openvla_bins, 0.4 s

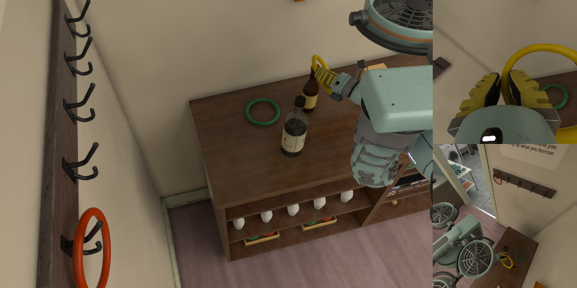R 360 -246 1232, -76 -53 37, 53 -18 83, 11. Camera 1262, -7 -58 -81

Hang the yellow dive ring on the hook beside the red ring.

66 112 85 167 114 104 17
